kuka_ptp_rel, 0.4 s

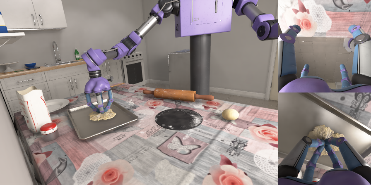R joints 14 49 66 81 -107 3, 504 -684 29, 0 0 -100, 97 23 0, 6, tips 0 -14 175, 14 -2 176, 1 11 176, -12 -2 176. L joints 49 0 55 48 -131 138, 736 258 132, 0 0 -100, 0 -100 0, 195, tips 0 110 179, 110 0 179, 0 -110 179, -110 0 179. Camera 1274 -443 349, -95 -4 -30, -1 99 -11

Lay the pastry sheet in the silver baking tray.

R: PTP_REL {A1 -0.69, A2 2.31, A3 4.05, A4 4.18, A5 -3.76, A6 4.30}
R: GRIP(80.7)
R: SET_thumb({thumb_x 0.0, thumb_y -34.8, thumb_z 2.3})
R: SET_index({index_x 38.7, index_y -0.3, index_z 4.0})
R: SET_middle({middle_x 0.2, middle_y 40.2, middle_z 3.9})
R: SET_ring({ring_x -44.2, ring_y 0.1, ring_z 3.6})
